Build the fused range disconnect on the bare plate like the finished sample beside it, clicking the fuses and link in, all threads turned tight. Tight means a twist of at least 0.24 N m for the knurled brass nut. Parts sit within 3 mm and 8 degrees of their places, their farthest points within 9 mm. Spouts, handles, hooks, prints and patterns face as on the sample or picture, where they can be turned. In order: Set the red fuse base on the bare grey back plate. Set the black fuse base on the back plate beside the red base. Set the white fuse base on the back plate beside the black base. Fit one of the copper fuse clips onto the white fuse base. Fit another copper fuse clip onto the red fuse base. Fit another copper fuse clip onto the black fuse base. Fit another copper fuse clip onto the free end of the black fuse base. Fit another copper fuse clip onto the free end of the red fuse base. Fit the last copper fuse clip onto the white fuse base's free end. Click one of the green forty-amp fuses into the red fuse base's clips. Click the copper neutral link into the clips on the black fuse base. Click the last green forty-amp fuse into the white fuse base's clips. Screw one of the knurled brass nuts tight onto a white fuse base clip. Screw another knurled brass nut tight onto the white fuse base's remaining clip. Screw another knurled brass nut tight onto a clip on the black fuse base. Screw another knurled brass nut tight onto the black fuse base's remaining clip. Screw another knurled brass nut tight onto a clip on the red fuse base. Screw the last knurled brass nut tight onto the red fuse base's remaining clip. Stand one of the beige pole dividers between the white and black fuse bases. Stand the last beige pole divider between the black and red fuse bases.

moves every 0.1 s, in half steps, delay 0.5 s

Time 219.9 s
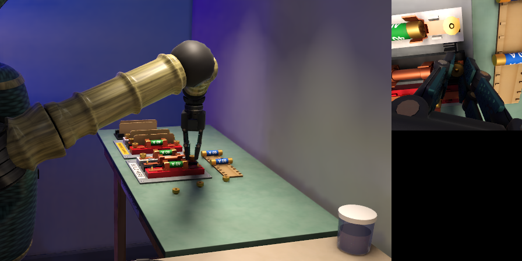C515 R500643701499600500596501472018e496548587

R500498500500612497500
R500498500500612497500e457460523
R500498500500616497500
R500498500499618498500e451462528
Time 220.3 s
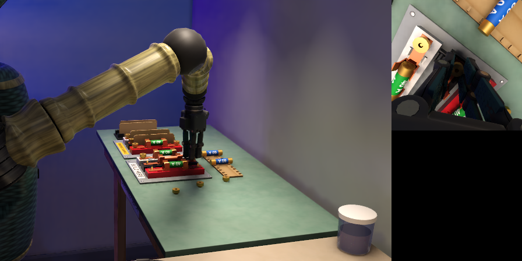C515 R500643701499600500545501411018e490540590

R500498500499618498500
R500496500500616497510e445466531
R500496500500546497507
R500496500499450498500
